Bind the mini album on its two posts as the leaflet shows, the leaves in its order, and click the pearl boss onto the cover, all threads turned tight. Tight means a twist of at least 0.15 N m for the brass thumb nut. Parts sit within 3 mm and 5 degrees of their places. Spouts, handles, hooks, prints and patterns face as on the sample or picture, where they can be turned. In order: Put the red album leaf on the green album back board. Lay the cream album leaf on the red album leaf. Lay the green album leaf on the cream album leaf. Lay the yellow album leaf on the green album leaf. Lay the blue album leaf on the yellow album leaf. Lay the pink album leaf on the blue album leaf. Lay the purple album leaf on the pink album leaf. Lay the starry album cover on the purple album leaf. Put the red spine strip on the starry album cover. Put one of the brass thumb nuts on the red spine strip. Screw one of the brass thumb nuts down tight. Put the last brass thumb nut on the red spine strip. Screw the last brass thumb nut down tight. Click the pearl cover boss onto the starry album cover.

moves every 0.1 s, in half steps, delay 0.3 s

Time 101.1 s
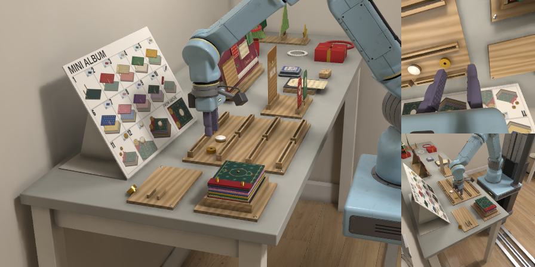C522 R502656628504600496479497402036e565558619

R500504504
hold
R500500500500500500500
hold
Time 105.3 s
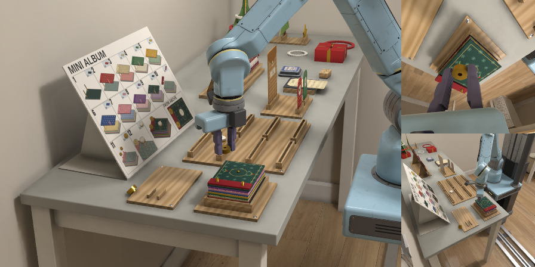C522 R513649587501600501566499576024e571554620

R512500448499414498500
R509502459499424498500
R505502471499444498500
R503502482499462498500
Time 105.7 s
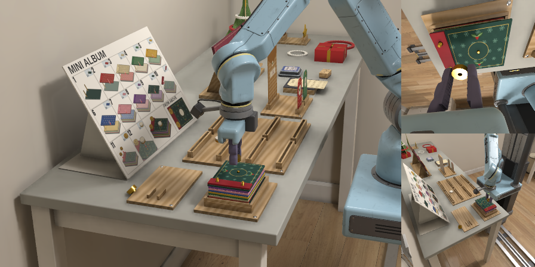C522 R515649575500600501510499599024e568556619

R502502492500480500500
hold
hold
hold
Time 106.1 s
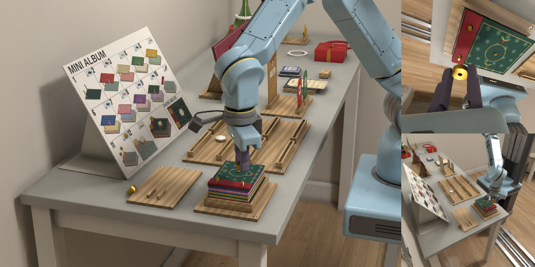C522 R516649569501600501472499596024e565557618

R500512500497500499500
R499526498
R498530497
R500528496498500501500e492508491
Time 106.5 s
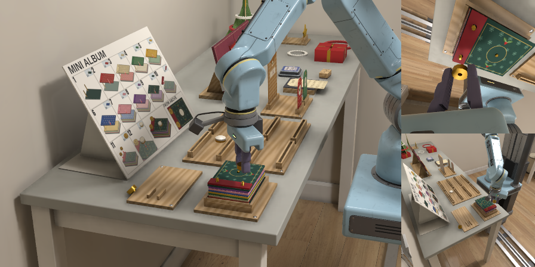C522 R517649569500600501471499596024e565558619

R500522500
R500516500
hold
hold
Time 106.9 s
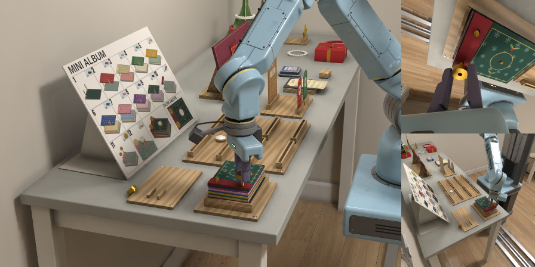C522 R516656568500600500471500596024e563560617

hold
hold
R501502502500524500500
R506502501500552500500
R507502500500578500500
